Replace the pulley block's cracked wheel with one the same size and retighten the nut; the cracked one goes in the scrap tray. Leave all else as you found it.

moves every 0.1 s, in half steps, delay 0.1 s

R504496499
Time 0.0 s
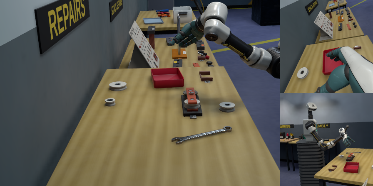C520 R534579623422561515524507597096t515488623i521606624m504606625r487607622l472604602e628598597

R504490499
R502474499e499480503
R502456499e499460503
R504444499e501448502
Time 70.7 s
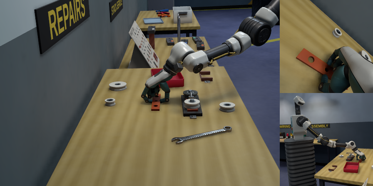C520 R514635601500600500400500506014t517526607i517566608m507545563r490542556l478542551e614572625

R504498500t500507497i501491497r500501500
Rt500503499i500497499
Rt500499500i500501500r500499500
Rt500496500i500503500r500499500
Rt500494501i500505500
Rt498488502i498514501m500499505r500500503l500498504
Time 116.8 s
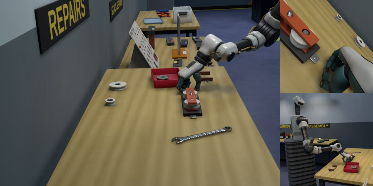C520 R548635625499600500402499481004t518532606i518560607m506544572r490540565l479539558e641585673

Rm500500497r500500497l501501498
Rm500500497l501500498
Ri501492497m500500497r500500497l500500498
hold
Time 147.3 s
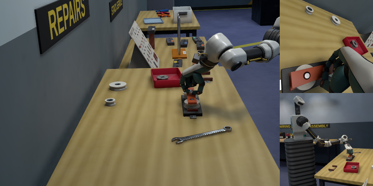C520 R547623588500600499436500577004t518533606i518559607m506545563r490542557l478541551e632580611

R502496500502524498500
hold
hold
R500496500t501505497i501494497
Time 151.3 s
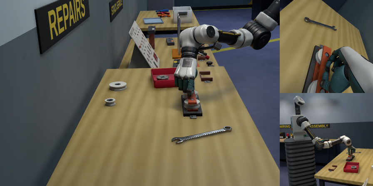C520 R546623587500600500461501408004t518533605i519560608m506544571r490540563l479539556e621581646

R504496502500610502500m500500497r500500497l500500498
R504496502500610502500m500500497r500500497l500500498
R504496500502614500500
R504496500502614500500i501490495m500500497r500501497l500501498
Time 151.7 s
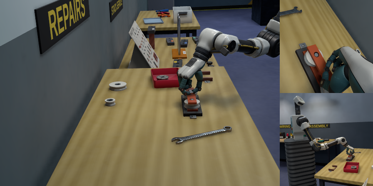C520 R546623588501600499408500461003t518533606i519559608m506544567r490540559l479540554e635589640

R504496500502614500500
R504496500502614502500
R504496500502614502500m500501498r499501499l500501499
R504496498502612500500
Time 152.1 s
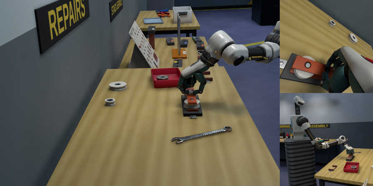C520 R546623588500600499408501540003t518533606i518559608m506544564r491541557l479541552e638587622

R504496498502600500500
R504496498502582500500r500501499
R504496500502552500500
R502494502500524498500
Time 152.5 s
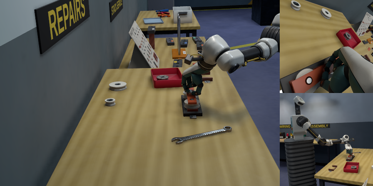C520 R547623588499600500451500587004t518533606i518559608m506545563r490542556l478541551e630578608

hold
R502496502
hold
Rt500505497i501494497r500501500
R502496500500498500500t500502499i500498499r500501500
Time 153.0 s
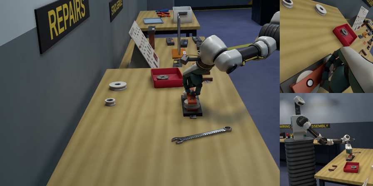C520 R547623588500600500456500590004t518533606i518559608m506545563r490542556l478541551e628575606

R502496500500496500500t500499500i500501500r500499500
R502492502500488500500t500496500i500503500r500499500
R502492502500472500500t500494500i500506499m500500501
R500494502500436500500t499493501i499507499m500499505r500500503l500499504
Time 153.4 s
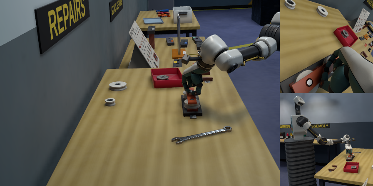C520 R547622588500600500451500587008t518530607i518561608m506545563r490542556l478541551e628576607

R500496500498406500500t499496500i499505500m500500506r500499503l500499503
R502496502500390500500t499500500m500500506r500499507l501498506
R502496500500386500500m500500506
R500496498500386500500m500499505l501499504
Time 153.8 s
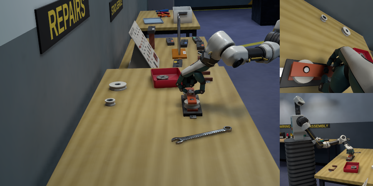C520 R546622588500600500408500539015t517526607i517567608m506544569r490541561l479540556e636585618

R498496498498384500500i500499500r500500502l500500502
R500496498498386500500m500500502r500500502l500500502
R500496498498386500500l500500501
R500496496498388500500r500500502
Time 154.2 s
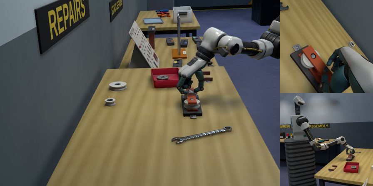C520 R546622588500600501408501460013t517527607i517566608m506544574r490541565l479539559e636589635

R500496496498392500500
R503496494498394500500
R502496496498396498500
R500496496498396498500
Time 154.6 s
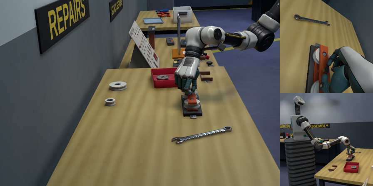C520 R546622587499600501461500408013t517527607i517566608m506544574r490541566l479539560e625583647

R500496496500394498500
R504496496498404498500
R504496496498422498500
R506496499500448500500
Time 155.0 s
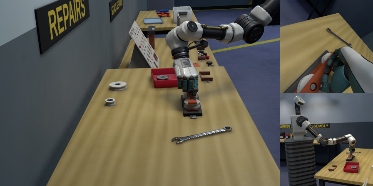C520 R546623587500600500529500404013t517527607i517566608m506544574r490541566l479539560e611572638

R506494499500476500500
R504496502
hold
hold
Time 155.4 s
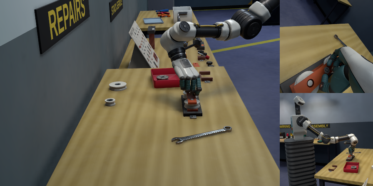C520 R546623587500600500544500410013t517527607i517566608m506544574r490541566l479539560e607566631

Rt501505500i501495500
R504498498500502502500
R504498498500504502500i501495500
R504498500500506500500i500495500
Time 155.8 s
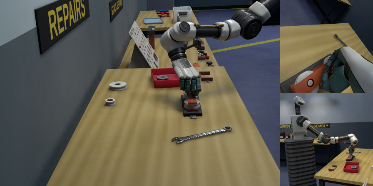C520 R546623586500600500543500410007t518531607i518562608m506544574r490541566l479539560e607566631

R504496500500514500500t500497500i500495500
R502496500500528500500t500498499i500499499
R502498502502558500500t500502498i500497498m500500499r500500499l500500499
R500498504500584500500t500507497i501494496m500500497r500500497l500500497
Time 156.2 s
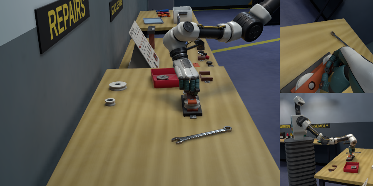C520 R546623586500600500529500404007t517529606i518560608m506544574r490541566l479539560e609569634

R504496504500600502500t501509497i502492496l501500497
R504496504500606502500t501507497m500500497r500500497
R504496502500608502500t501508497i502490495m500500497r500500497l501501498
R504496502498606502500m500500497l501500498
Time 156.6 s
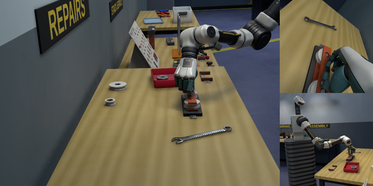C520 R546623587500600501460501408004t518533605i519560608m507544571r490540563l479539557e621581646

R504496502500608502500m500500497r500500497l500500498
R504496502500610500500m500500497r500500497l500500498
R504496500500612500500m500500497l500500498
R504496500502614500500m500500497r500501497l500501498
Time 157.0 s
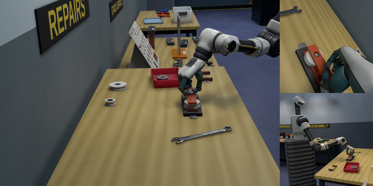C520 R546623588501600499408500462004t518533606i519560608m507544567r491540560l479540554e635589640

R504496500502614500500
R504496500502614500500m500501497l500501499
R504496500502612500500r499501498l500501499
R504496498502612500500
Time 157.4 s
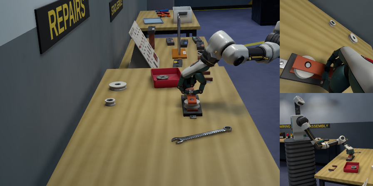C520 R546623588500600499408501539004t518533606i519559608m507545564r491541557l479541552e638587622

R504496498502600500500
R504494500502580500500
R504494500502552500500
R502494502500526500500
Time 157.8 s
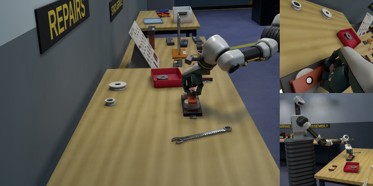C520 R547623588499600500450500587004t518533606i519559608m507545563r490542556l478541551e630578608

hold
R502494502
hold
Rt500505497i501493496r500501500
R502496502500498498500t500502499i500498499
R502496502500494498500t500499500i500501500r500499500
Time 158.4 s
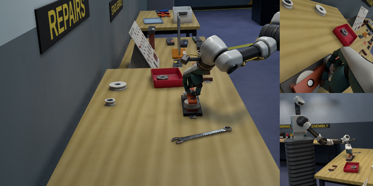C520 R547623587499600500456500590004t518533606i519559608m507545563r490542556l478541551e628576606

R502492502500488498500t500496500i500503500r500499500
R502490502500472498500t500494500i500506500m500500501
R500494500500438498500t499493500i499507499m500499505r500499504l500499504
R500496500500404500500t499497500i499505500m500498507l500499503
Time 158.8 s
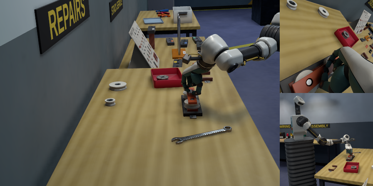C520 R547622588500600500448500585009t518529606i518562608m507545563r490541556l478541551e629577608

R502498502500388500500t499500500i499502500m500498508r500499507l501498504
R502496500498386500500t500502500m500500506l501499504
R500496498498386500500m500501504r500500504l501499504
R498496498498386500500m500501503r500500502l500500503
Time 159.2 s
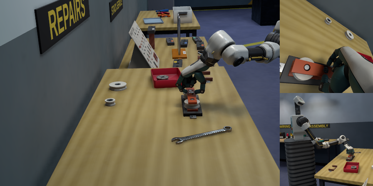C520 R546622588501600501404501529013t517526607i517567608m507543571r490540563l479539556e638587622

R500496498498386500500r500500502
R500496496498386500500l500500501
R500496496498386500500
R500496496498390500500
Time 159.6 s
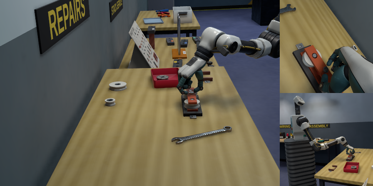C520 R546622588501600501413501452013t517527607i517567608m507544574r490540566l479539559e634588639

R502496496498394500500
R502496496498396498500
R502496496498396498500
R502496496498396498500
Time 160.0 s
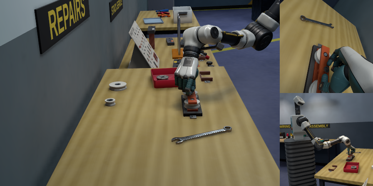C520 R546623587499600501471501404013t517527607i517567608m507544574r490540566l479539559e621581646

R502496496498406498500
R502496496498422498500
R506496497500448498500
R506494499500476500500
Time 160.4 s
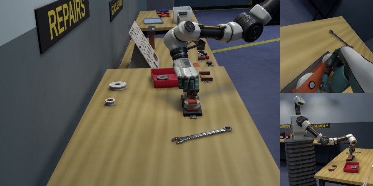C520 R545623587500600500535500406013t517527607i517567608m507544574r490540566l479539559e608569634

hold
hold
hold
R502498500500502500500t501505500i501495500
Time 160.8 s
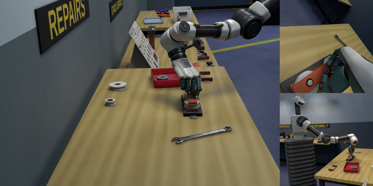C520 R546623587500600500545500411013t517527607i517567608m507544574r490540566l479539559e607566631

R502500498500504500500
R504498498500504500500t500504500i500495500
R504496500500506500500t500502500i501495500
R504496500500514500500t499497500i500495500
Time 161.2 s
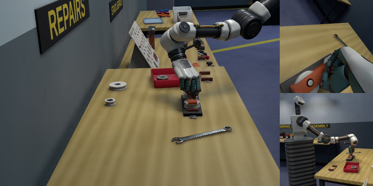C520 R546623587500600500543500410007t518531607i518563608m507544574r490540566l479539559e607566631

R502498500500528500500i501497499
R502498502502558502500t500501498i500497498m500500499
R502498504502586502500t501507497i501494496m500500497r500500497l501501498
R504496504500602500500t501510496i501492495
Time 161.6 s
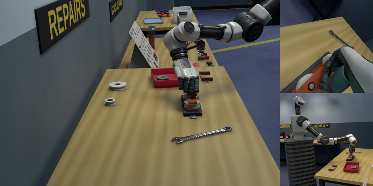C520 R546623586500600501523501403007t517529607i518560608m507544574r490540566l479539559e611572637

R502496504498606500500t501508497m500500497r500500497l501500497
R504496504500608502500t501508497i502490495m500500497r500500497l500500498
R504496502500606502500m500500497r500500497l500500498
R504496502500608502500m500500497r500500497l500500498
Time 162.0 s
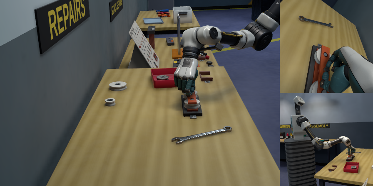C520 R545623587501600500452501412005t517532606i518560608m507544570r490540562l479539556e625583646

R506496503502612502500m500500497r500500497l501501498
R506496503502614500500
R506496501502612500500m500500497r500501497l500501498
R506496501502612500500
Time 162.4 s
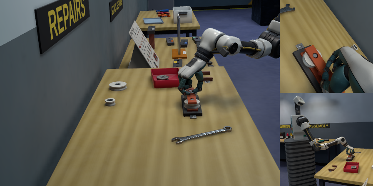C520 R546623588501600500404501471004t518533606i518560608m507544567r490540559l479540554e637589635

R506496501502616500500m500500497l500500498
R504496500502614500500
R504496498502614500500m500501498r499501499l500501499
R504496498502600500500
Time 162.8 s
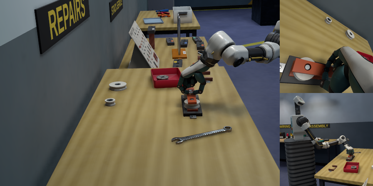C520 R546623588501600499412501548004t518532606i518560608m507544564r490541557l479541552e636585618

R504496498502582500500
R504496500502552500500r500502499
R502496500502524500500
hold
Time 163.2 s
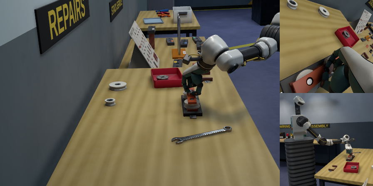C520 R547623588500600500453500588005t517532606i518560608m507545562r490542556l478542551e628576607

hold
R502496502t501507497
Rt501503498i501495497
R502496502498498498500t500499500i500501500
R502494500498488498500t500497500i500503500
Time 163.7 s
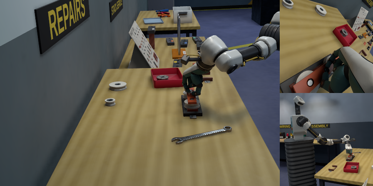C520 R547623588499600501456499590005t517532607i518560608m507545562r490543556l478542551e628575606

R502492500500474498500t499495501i499505500
R502492502500442500500t500494501i499507500m500499503r500498502l500499502
R500494502498408500500t500497500i499504500m500499506r500499504l501498503
R502496502500390500500t501500499i500502499r500498507l501498506
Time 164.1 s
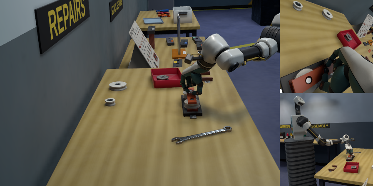C520 R546622588501600500432501573014t517526607i518566608m507544564r490542557l478541552e634582613

R500496500500386502500m500500506l500500504
R500496498498386502500m500500506r500500504l500500503
R500496498498386500500r500500502l500500502
R500496498498386500500r500500502
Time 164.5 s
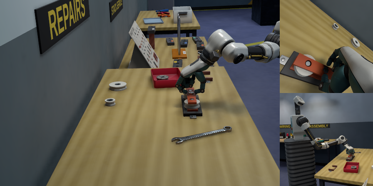C520 R546622588501600500401501511013t517527606i518567607m507544571r490541563l478540557e638589626

R500498498498386500500m499500502r500500502
R500496496498390500500r500500502l500500501
R500496496498390500500
R500496496498394500500r500499501
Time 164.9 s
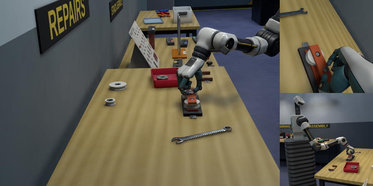C520 R546623588501600501423501436012t518528606i518567607m506544574r490541565l478540559e632587643

R500496496498394500500l501499501
R500494496498396498500
R502496496498394498500
R504496496498404498500
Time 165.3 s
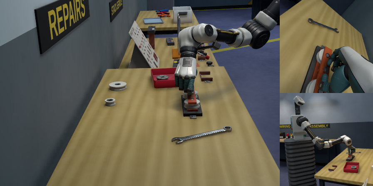C520 R546623587500600501486501401013t518528606i518567607m506544574r490540566l479539560e618578645

R504496496498420498500
R504496498500446500500
R504496498500474500500
R504496500500492500500
